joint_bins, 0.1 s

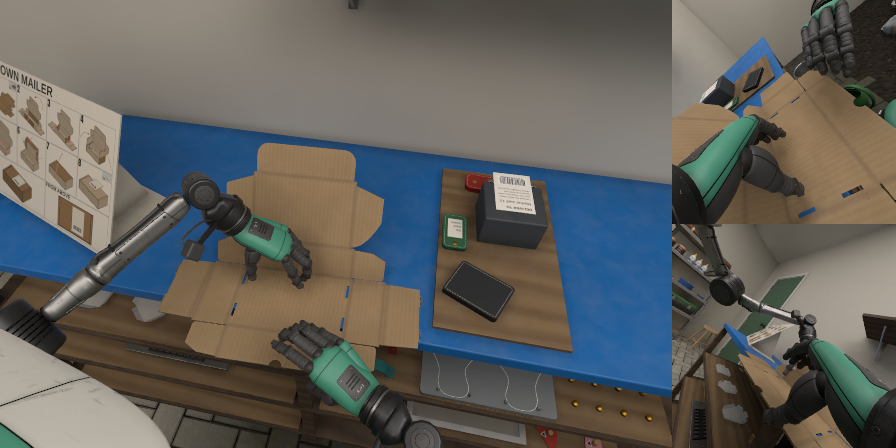R joints -13 21 6 127 100 -55 -73, 395 -93 847, 37 68 -63, 29 56 78, 83, tips 15 -1 125, 21 97 126, 4 97 125, -12 95 122, -28 97 106. L joints 65 16 -45 77 74 -82 -45, 556 -9 840, -1 0 -100, -5 100 0, 79, tips 15 -3 127, 21 -95 127, 4 -98 126, -13 -100 122, -28 -100 105. Torso joints 190. Base. Camera 117 -210 1513, 65 13 -74, 19 -98 0

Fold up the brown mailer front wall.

130 119 123 118 134 127 113 212 128 127 128 128 128 128 127 131 128 128 128 128 128 128 128 126 128 127 127 127 130 127 223 128 122 130 128 127 129 128 130 129 128 128 128 128 128 128 128 128 128 128
